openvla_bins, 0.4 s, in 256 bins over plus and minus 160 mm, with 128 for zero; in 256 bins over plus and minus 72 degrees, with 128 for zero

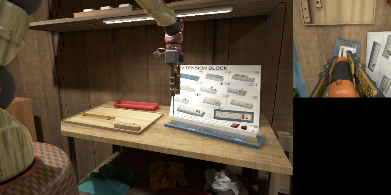R 122 -29 893, 3 98 21, 41 -20 89, 27. Base. Camera 1130, -2 -98 -21

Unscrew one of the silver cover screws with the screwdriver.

127 128 127 130 183 140 0 128 128 128
